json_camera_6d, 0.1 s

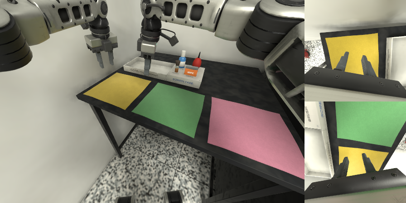R -22 -143 466, -12 67 73, -10 72 -68, 41. L -217 -181 502, -15 63 76, 69 -48 54, 40. Base. Head -5 42. Camera 1121, 0 -74 -67
{"right": {"position": [-0.022, -0.143, 0.466], "rotation": [0.987, 0.160, 0.021, -0.103, 0.725, -0.681], "gripper": 0.041}, "left": {"position": [-0.217, -0.181, 0.502], "rotation": [-0.705, -0.607, 0.365, 0.692, -0.481, 0.538], "gripper": 0.040}, "base": [0.000, 0.000, 0.000], "head": [-0.089, 0.735]}

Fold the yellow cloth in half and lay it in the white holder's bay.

{"right": {"position": [-0.056, -0.130, 0.459], "rotation": [0.928, 0.362, -0.088, -0.320, 0.656, -0.684], "gripper": 0.041}, "left": {"position": [-0.250, -0.185, 0.516], "rotation": [-0.725, -0.609, 0.322, 0.667, -0.502, 0.550], "gripper": 0.040}, "base": [0.000, 0.000, 0.000], "head": [-0.089, 0.734]}
